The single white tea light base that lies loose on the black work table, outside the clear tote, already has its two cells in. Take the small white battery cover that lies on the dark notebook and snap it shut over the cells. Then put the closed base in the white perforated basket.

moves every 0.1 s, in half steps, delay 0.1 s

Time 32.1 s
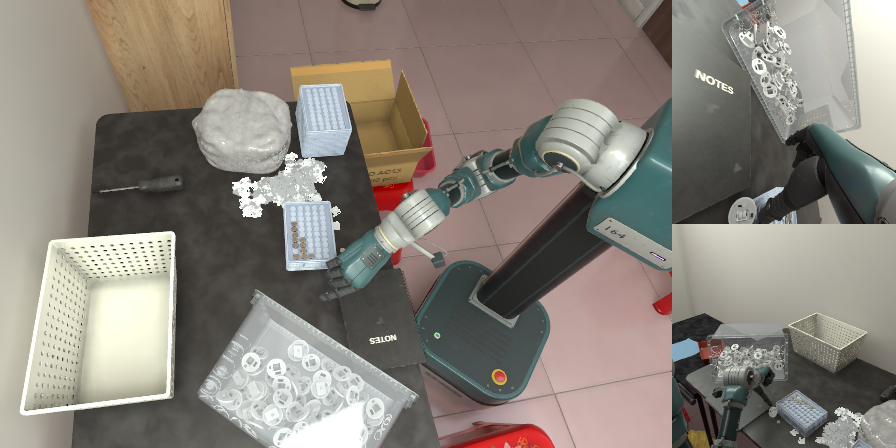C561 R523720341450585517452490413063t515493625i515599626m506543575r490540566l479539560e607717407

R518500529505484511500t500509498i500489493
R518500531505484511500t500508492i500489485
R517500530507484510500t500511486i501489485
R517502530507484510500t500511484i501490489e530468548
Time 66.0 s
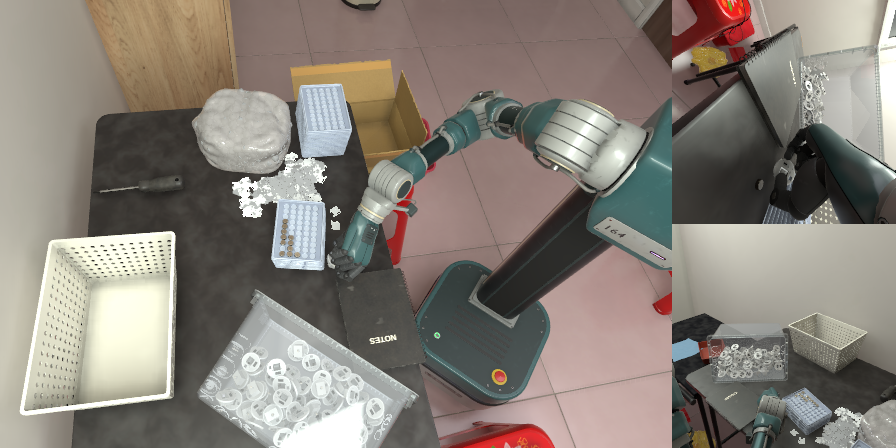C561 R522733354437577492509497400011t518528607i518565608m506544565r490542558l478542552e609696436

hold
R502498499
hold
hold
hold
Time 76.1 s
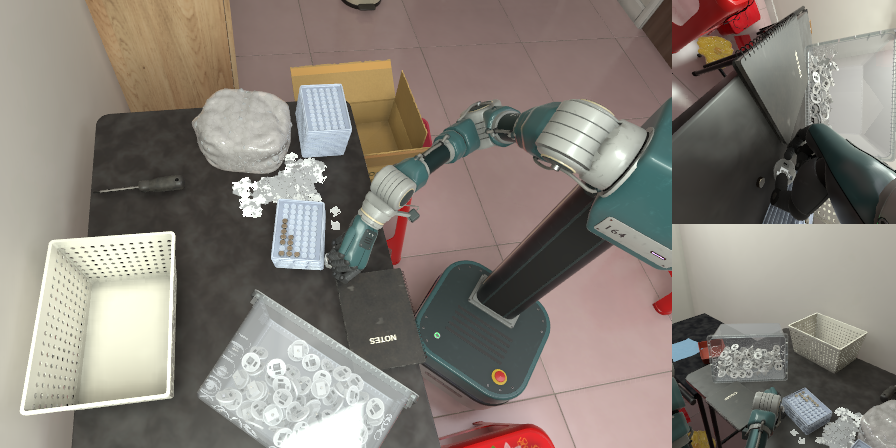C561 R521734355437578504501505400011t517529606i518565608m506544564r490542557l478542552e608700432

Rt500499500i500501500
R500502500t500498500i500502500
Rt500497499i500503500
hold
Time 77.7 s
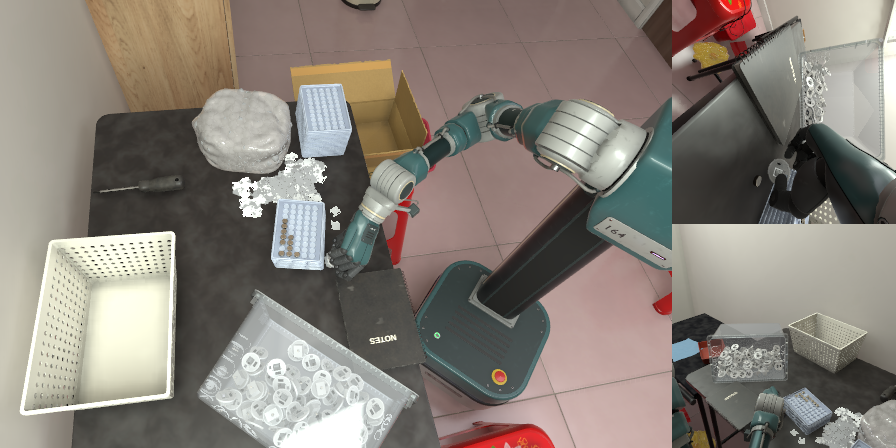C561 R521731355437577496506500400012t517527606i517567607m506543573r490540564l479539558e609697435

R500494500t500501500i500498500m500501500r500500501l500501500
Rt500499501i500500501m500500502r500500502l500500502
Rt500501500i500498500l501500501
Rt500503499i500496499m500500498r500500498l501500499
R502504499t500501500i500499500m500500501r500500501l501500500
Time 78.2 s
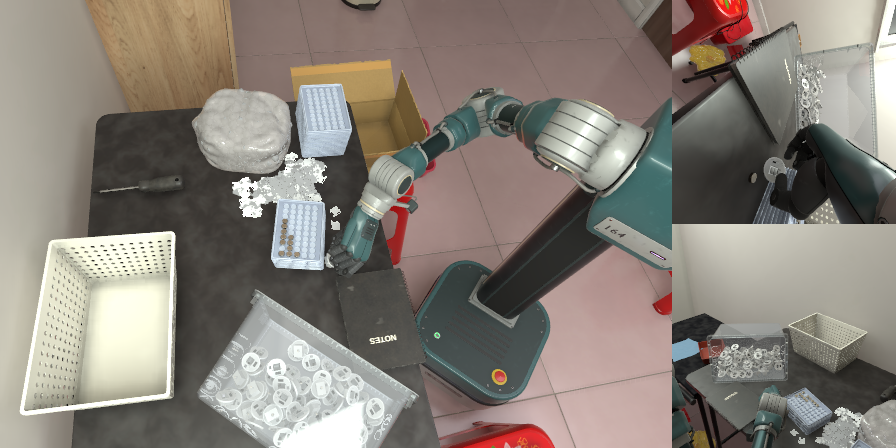C561 R521730355437577493507498400011t517528606i517565608m506543574r490540566l479539560e608695437

R506510498i500501500m500500501r500500501
R506514498t500499501r500500501l500500501
R503516498
R499512498
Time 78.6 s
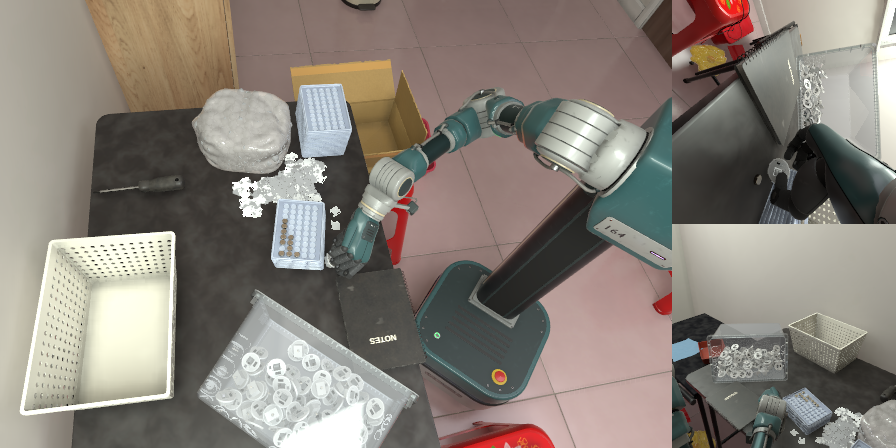C561 R522732355437577494507498400010t517529607i518565608m506543574r490540566l479539560e609695437

R496506498
R493502497
R493502497
R493500497
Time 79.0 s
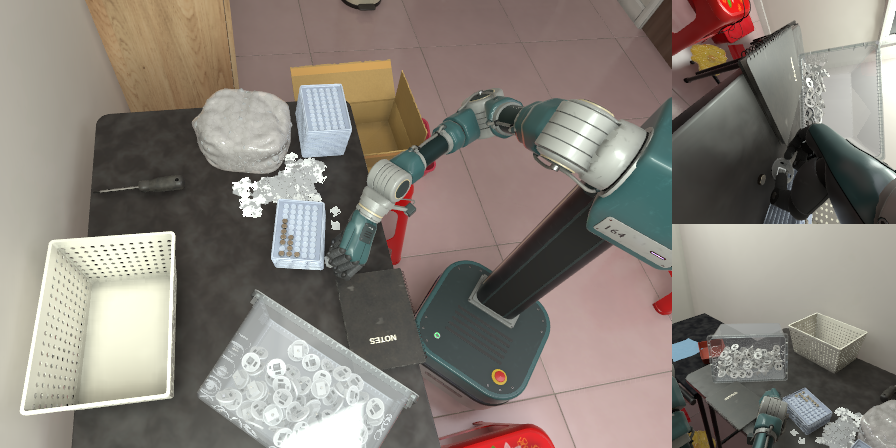C561 R520734355437577494507498400010t517529607i518565608m506544574r490540566l479539560e608695436

R494500499
R496498498
hold
hold
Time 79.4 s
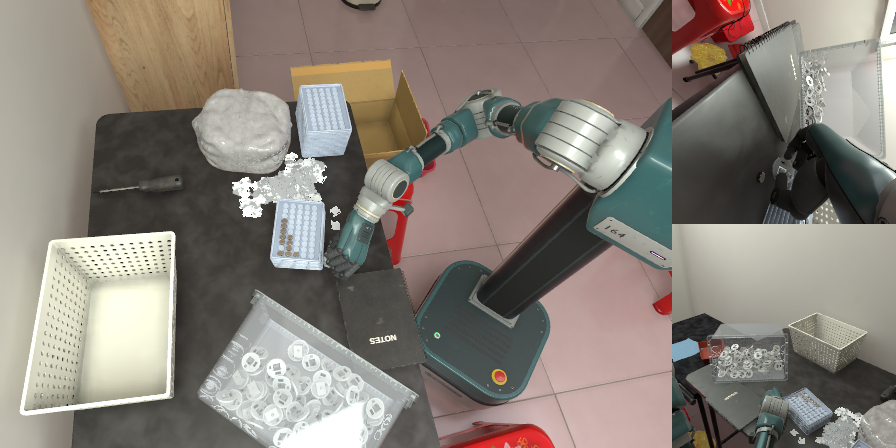C561 R519734355437577494507498400010t517529607i518565607m506544574r490540566l479539560e607695436

hold
hold
hold
hold
hold
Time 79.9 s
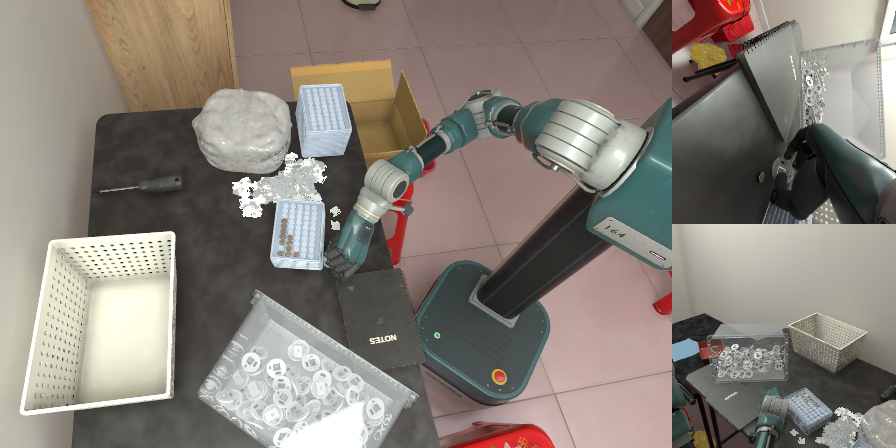C561 R519734355437577494507498400010t517529607i518565607m506544574r490540566l479539560e607696436

hold
hold
R500500500
Rt500503500i500498500
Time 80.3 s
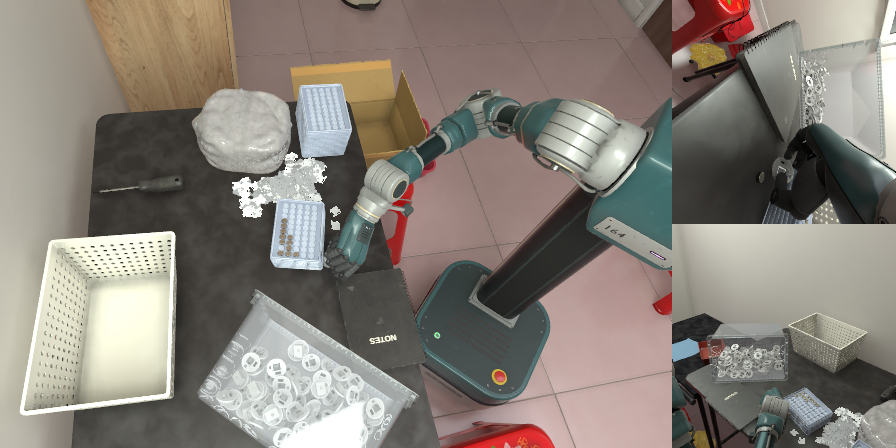C561 R519734355437577494507498400010t517529607i518565607m506544574r490540566l479539560e607696436

R501500502t500501499i500499500
R500500500t500504499i500497499m500500498r500500498l500500498
Ri500497499m500500497r500500497
Rt500503499m500500497r500500497l501500497
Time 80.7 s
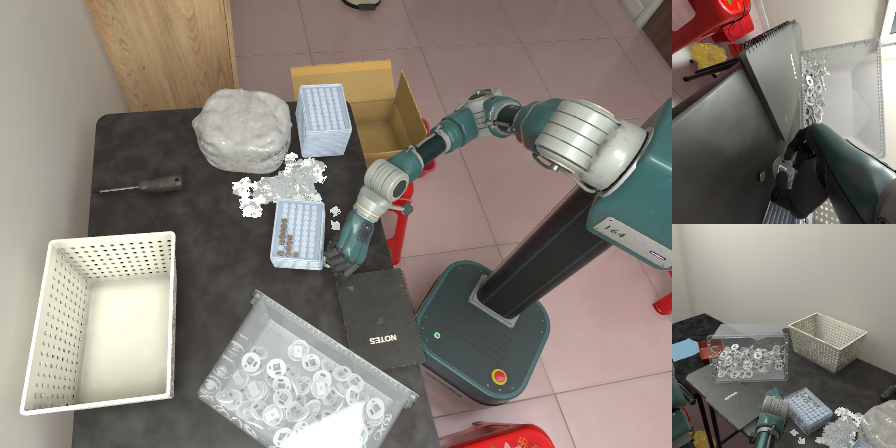C561 R519734355437577494507498400007t517532606i518563607m506543573r490540565l479539559e607695436

R502500499t500501501i500498501m500500502r500500502l500500501
Rt500499500i500499500m500500502r500500502
Rt500499501i500499501m500500503r500500503
Ri500499500m500500501
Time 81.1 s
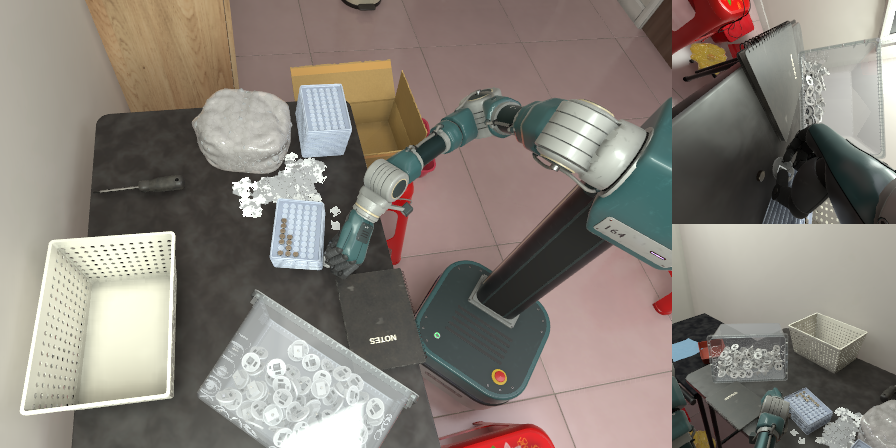C561 R519734355437577494507498400004t517533606i518561607m506543573r490540565l479539559e607695436

Rt501503499i501496499m500500498r500500498l500500498
Rt501504498m500500497r500500497l501500497
Rt500503499m500500497
Rt499498501i499502501m500500502r500500502l500500502
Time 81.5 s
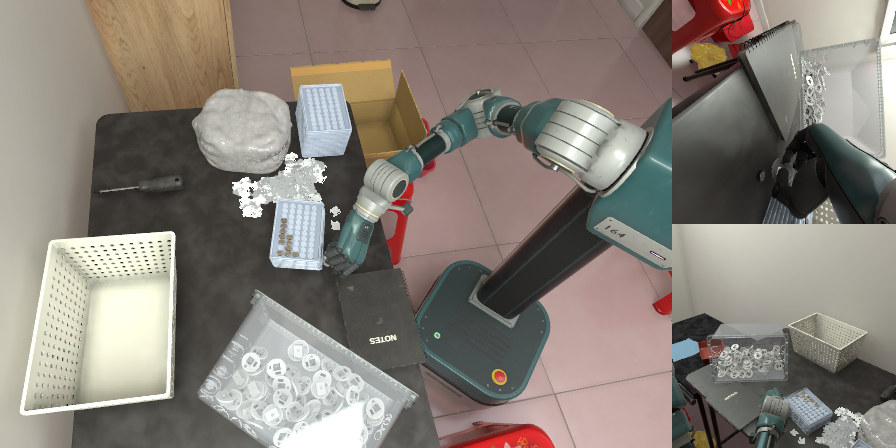C561 R519734355437577494507498400000t518536605i519558607m506543572r490540564l479539557e607695436

Rm500500502r500500502l500500502
Rr500500502
Rm500500501r500500501l500500501
hold
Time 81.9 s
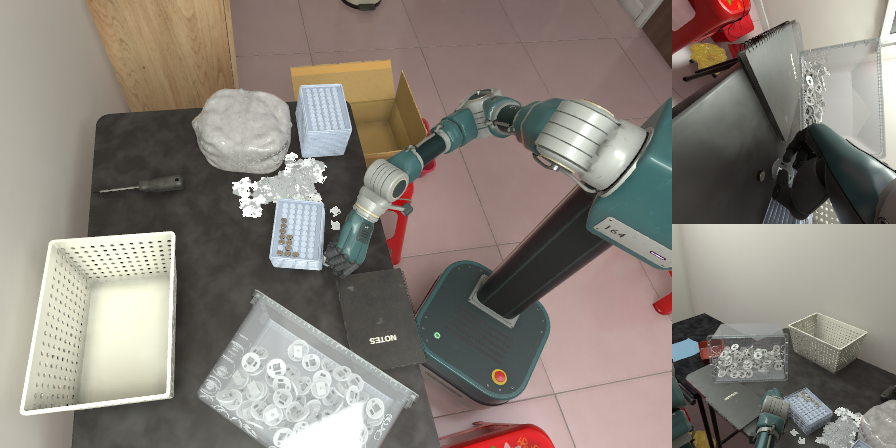C561 R519734355437577494507498400003t517533606i518560608m507543573r490540566l479539559e607695436

R506492498
R514482495500504500500
R511474487499510498500
R502470476496518495500
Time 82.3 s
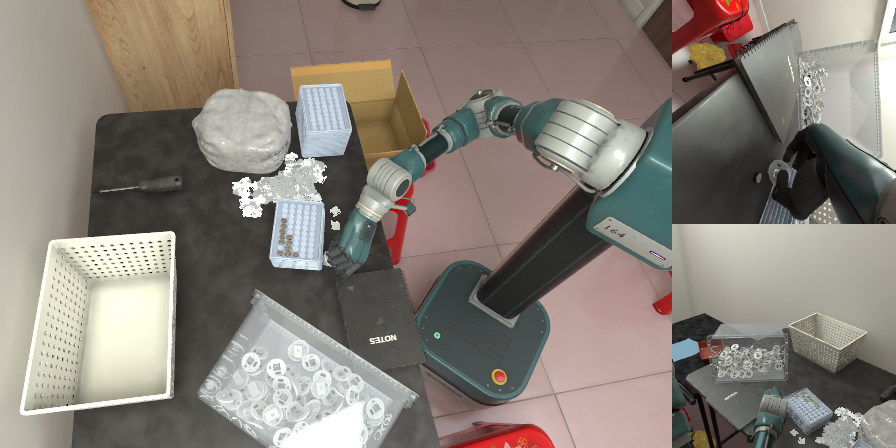C561 R521732355437577495505497400004t517533606i518560608m507543574r490540566l478539559e608695436

R491468464495526494500
R485466456495532494500
R480468452496534491500
R476472453496534491500
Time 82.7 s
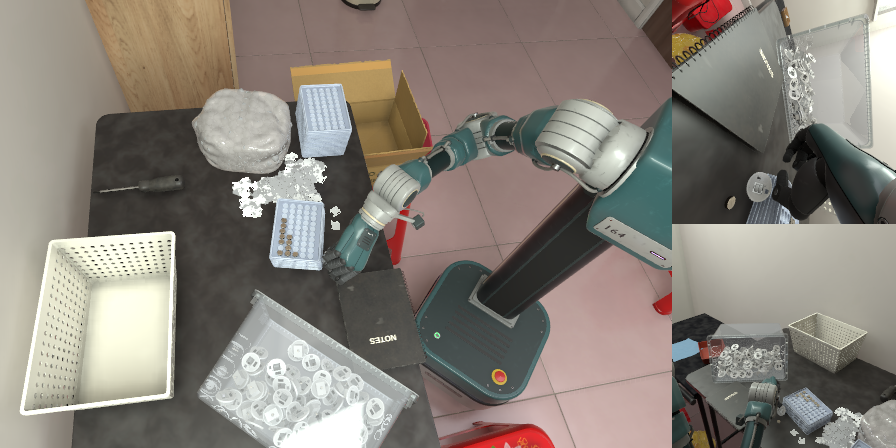C561 R519725348440580504487494401004t517533606i518560608m507543574r490540566l478539559e607704427

R473480456496534491500
R475486459495532494500
R478490466496526495500
R485494476498518497500
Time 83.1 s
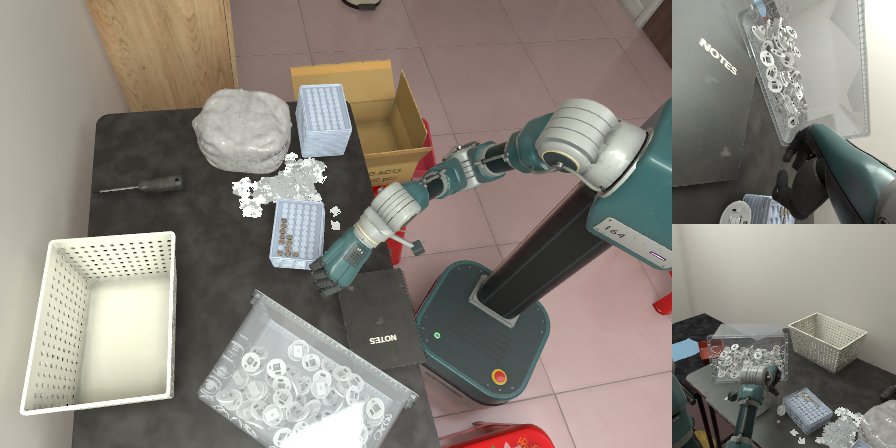C561 R514722340447584514464493407004t517533606i518560608m507543574r490540566l478539559e600714410

R492494486499510498500
hold
hold
hold
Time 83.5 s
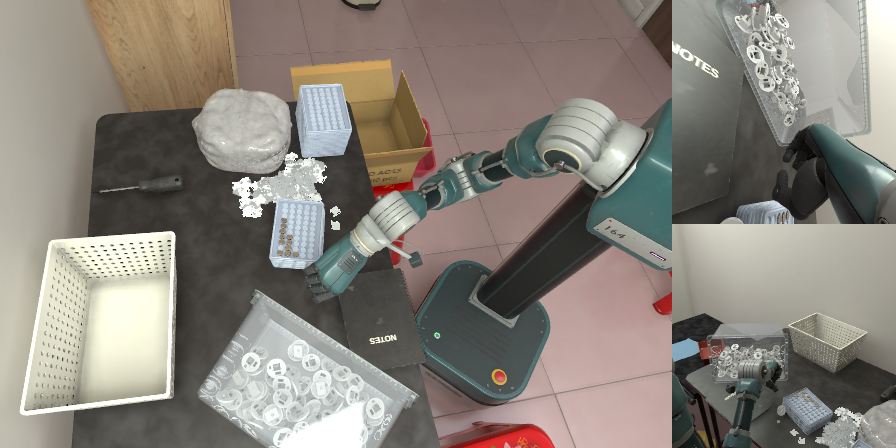C561 R512721338449585517458493410004t517533606i518560608m507543574r490540566l478539559e597717404

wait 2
Rt500498503i499504502m500501502
Rt500485512i498521508m499505513r500500507l501499503
Rt500457515i498546508m497532537r498513533l501500519
Rt496440501i500554501m496564537r494552548l496527543
Rt496448490i504542494m499578520r495585531l489567535
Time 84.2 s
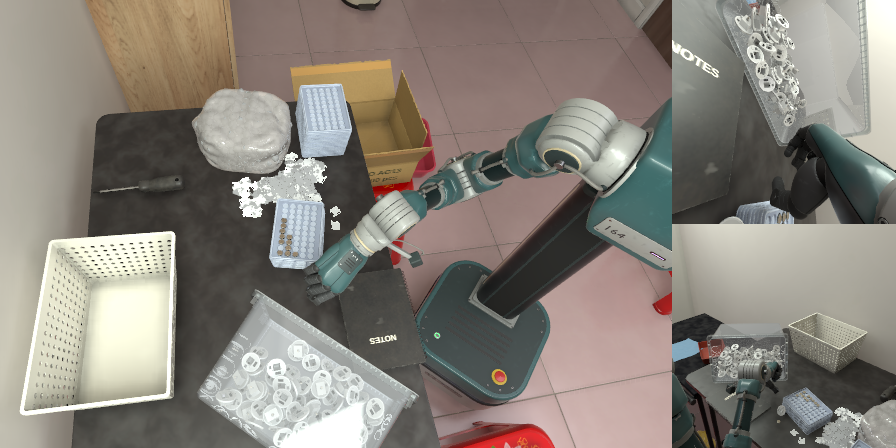C561 R512721338449585517458493410032t517518618i516581616m505549590r490540577l479538565e597717404

Rt498470485i505520493m500556500r499573509l490580508
Rt501488490i504513493r502540492l492560484
Rm500511495r503512494l499528481
Ri501506497r501508495
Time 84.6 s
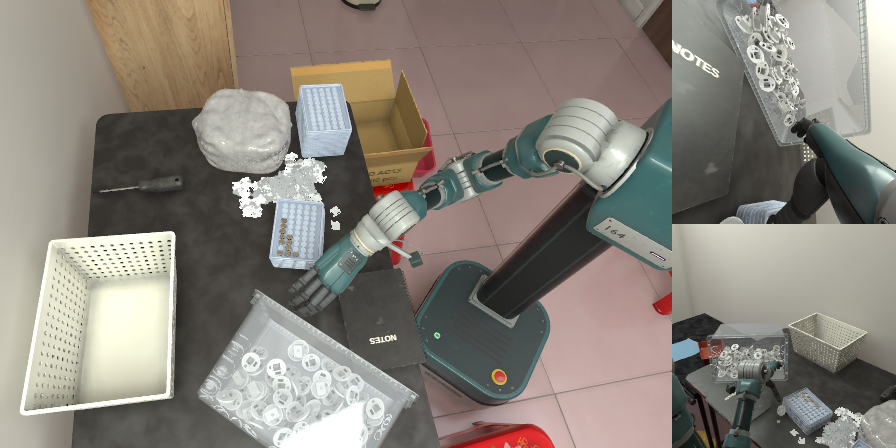C561 R512721338449585517458493410096t514465608i520624610m504625611r487623609l469615593e597717404

R500510500l502504496
R496524501
R494532499
R494528499
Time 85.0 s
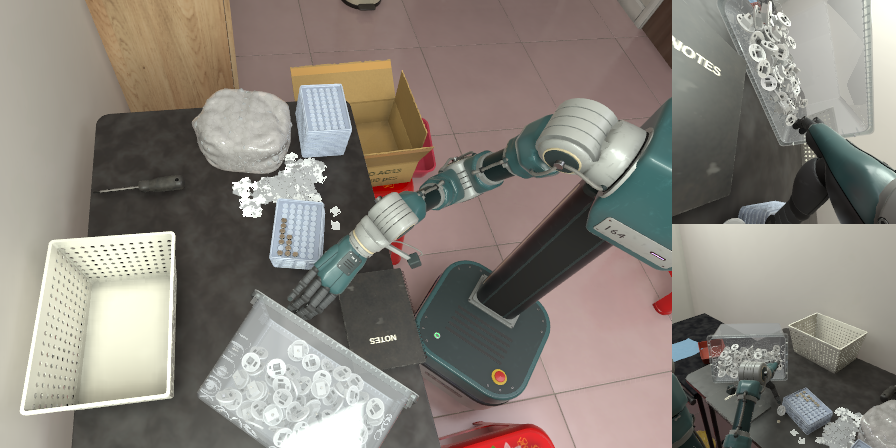C561 R511723338449585517458493410096t515464606i521630607m504631608r488630605l470624585e598717404

R497520500
hold
hold
hold
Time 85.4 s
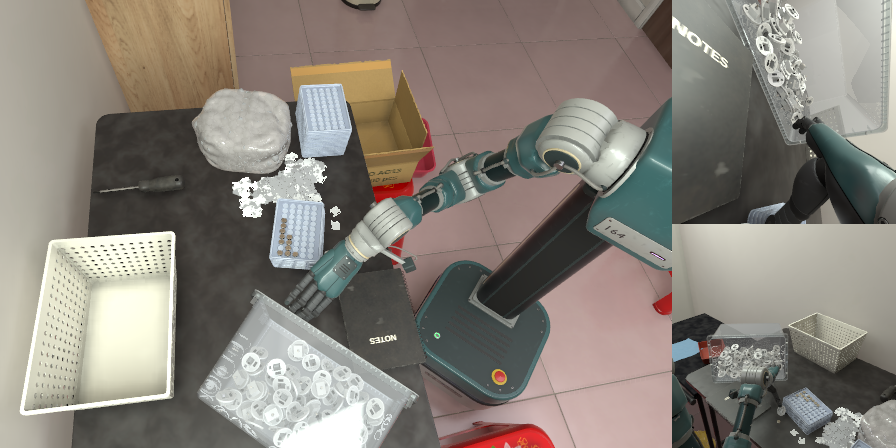C561 R510728338449585517458493410096t515464606i521630607m504631608r488630604l470624585e599717404

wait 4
R512508503
R522518506
R525528507e535504504
R520530503
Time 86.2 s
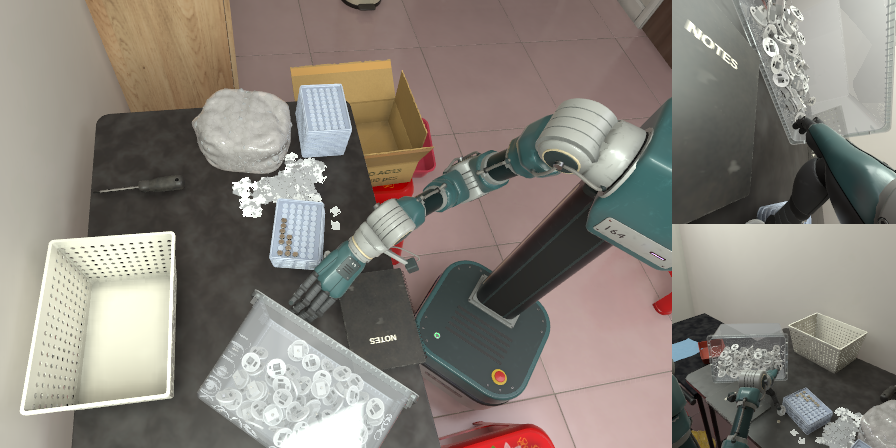C561 R513730339449585517458493410096t515464606i521630607m504631608r488630604l470624585e602717405

R510528500
R504522499
R499514498
R497506500
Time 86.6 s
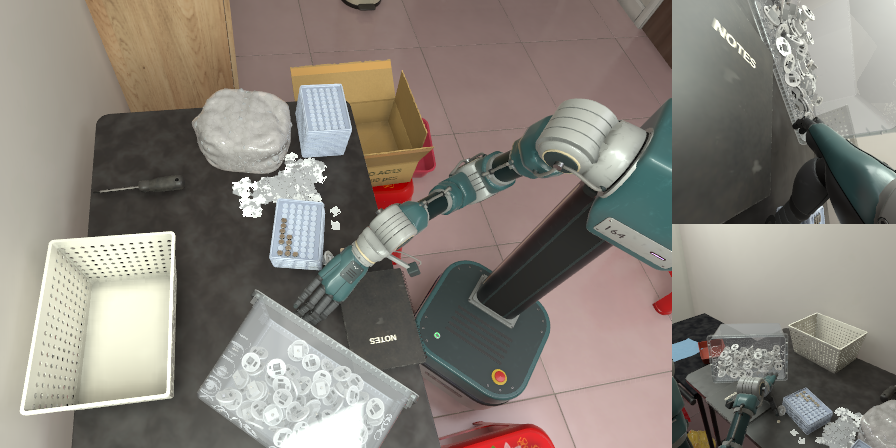C561 R514736339449585517458493410096t515464606i521630607m504631608r488630604l470624585e607718405

R494500499
R494498499
R497496500
R497494500
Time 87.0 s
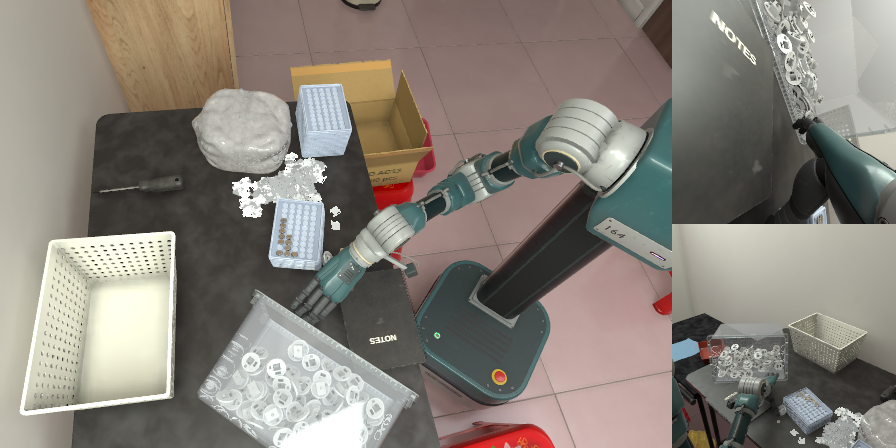C561 R513736339449585517458493410096t515464606i521630607m504631608r488630604l470624585e606718405

R497494500
R496494498
R497494500
R497494500
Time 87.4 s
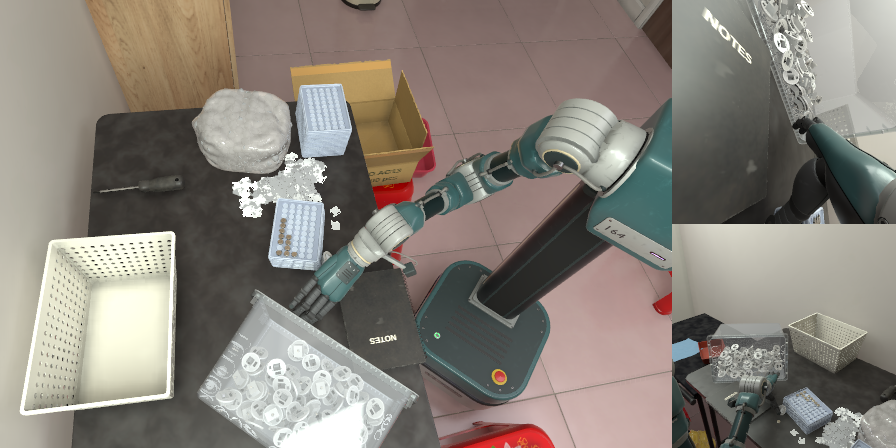C561 R512735339449585517458492410096t515464606i521630607m504631608r488630604l470624585e605718404

hold
R500498500
hold
hold
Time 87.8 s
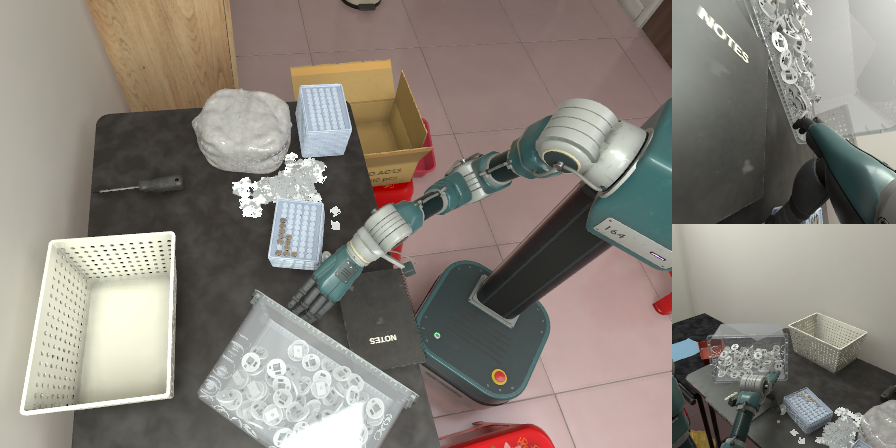C561 R512735339449585517458493410096t515464606i521630607m504631608r488630604l470624585e604718404

hold
R504498499
R504496499
R504494499
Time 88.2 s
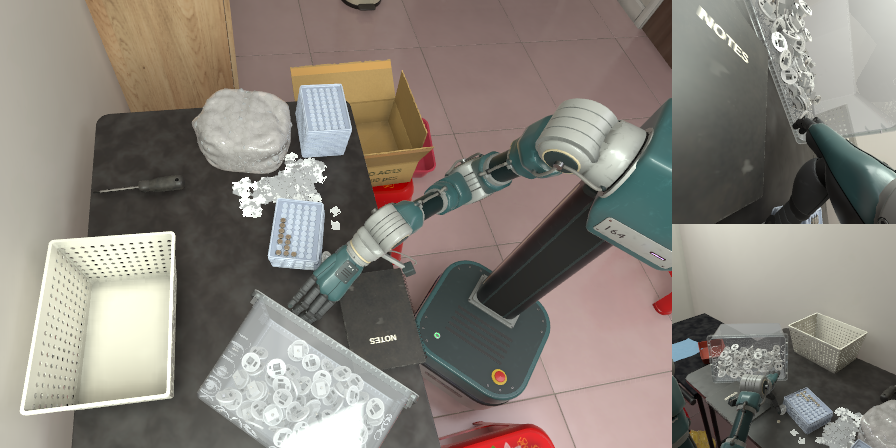C561 R512734339449585517458493410096t515464606i521630607m504631608r488630604l470624585e604718404

R504492499
R504488499
R499482498
R493476497
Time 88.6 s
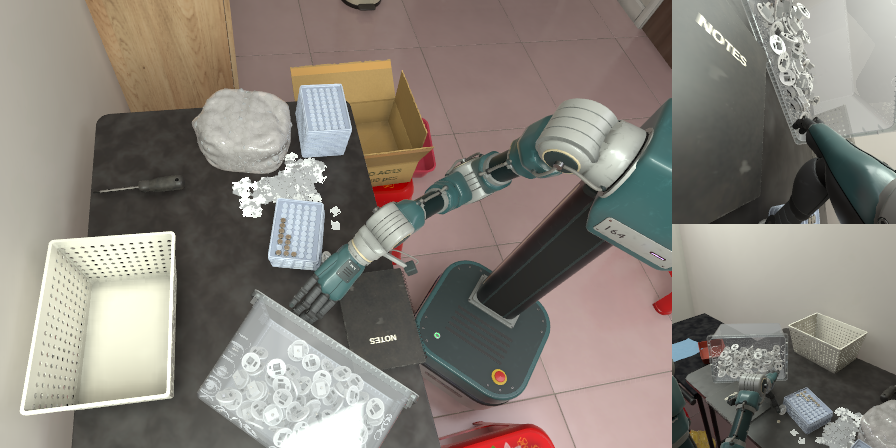C561 R512733339449585517458493410096t515464606i521630607m504631608r488630604l470624585e604718404

R489476498
R490478497
R494486499
hold
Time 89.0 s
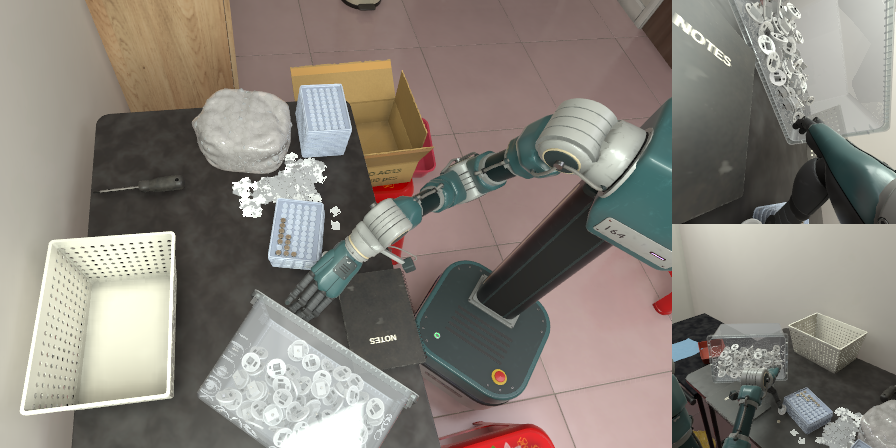C561 R510728338449585517458493410096t515464606i521630607m504631608r488630604l470624585e600717404

R502498499
hold
hold
R503502500497500502500
